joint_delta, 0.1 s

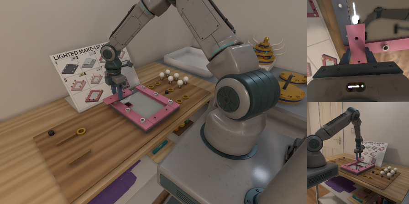R joints 25 50 36 98 -39 45 -53, 596 2 80, 0 1 -100, -99 13 0, 44. Torso joints 541. Base. Camera 19 410 534, 52 -62 -59, -77 -64 0

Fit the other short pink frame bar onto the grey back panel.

R550521507461492522426490
